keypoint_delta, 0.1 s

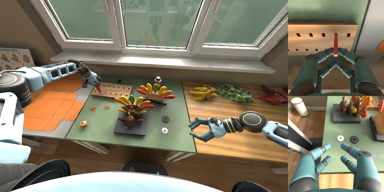R 255 500 172, -72 69 9, 11 -2 99, 23, tips 19 -20 131, 19 20 131, -19 20 131, -19 -20 131. L -361 518 543, 5 94 34, -99 0 16, 3, tips 19 9 130, 19 -10 130, -19 -5 130, -19 5 130. Base. Camera 634, 0 78 63, 100 0 0

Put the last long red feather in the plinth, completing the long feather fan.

R500500500500500504500500495t500500500i500501499m500500500r500500500 L499477492511497507502497507t500488494i500520490m500519489r500481489 B500500500
